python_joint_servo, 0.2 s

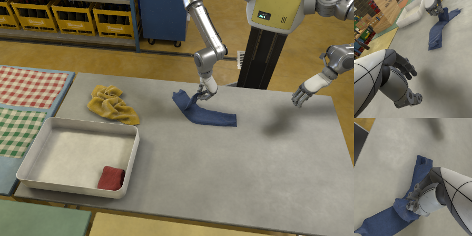R joints 102 48 -114 94 115 -50 -34, 657 -200 107, -2 -48 -88, 6 88 -48, 0, tips 17 42 135, 25 54 136, 4 51 135, -11 51 131. L joints 66 83 -72 131 69 -45 32, 570 245 175, -1 -1 -100, -76 65 0, 44, tips 14 -21 134, 25 -81 135, 7 -81 135, -11 -82 131. Torso joints 717. Base. Camera 1540 46 1065, -57 -24 -79, -40 92 1
right.servo_j([1.780, 0.833, -1.992, 1.646, 1.999, -0.864, -0.589])
right.gripper.move(0.000)
right.move_thumb(0.017, 0.042, 0.135)
right.move_index(0.025, 0.054, 0.136)
right.move_middle(0.004, 0.051, 0.135)
right.move_ring(-0.011, 0.051, 0.131)
left.servo_j([1.143, 1.443, -1.250, 2.286, 1.203, -0.778, 0.558])
left.gripper.move(0.044)
left.move_thumb(0.014, -0.021, 0.134)
left.move_index(0.025, -0.081, 0.135)
left.move_middle(0.007, -0.081, 0.135)
left.move_ring(-0.011, -0.082, 0.131)
torso.move(0.717)
base.move(0.000, 0.000, 0.000)

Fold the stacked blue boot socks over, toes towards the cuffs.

right.move_thumb(0.021, 0.078, 0.117)
right.move_index(0.019, 0.033, 0.126)
right.move_middle(0.005, 0.040, 0.129)
right.move_ring(-0.011, 0.051, 0.132)
left.move_thumb(0.013, -0.020, 0.134)
left.move_middle(0.006, -0.081, 0.135)
